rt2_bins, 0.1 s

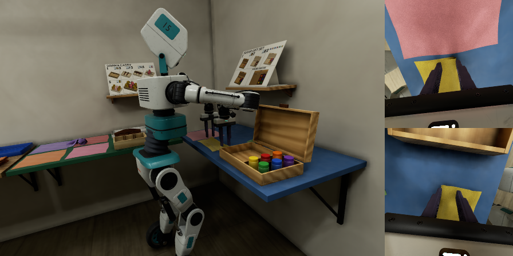R 365 -158 832, 0 0 -100, -98 20 0, 38. L 412 68 832, -1 0 -100, 98 -20 -1, 38. Base. Camera -401 -1083 1234, 49 84 -23, 85 -51 -8

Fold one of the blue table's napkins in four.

0 128 128 126 128 128 128 179 128 128 126 128 128 128 179 128 128 128
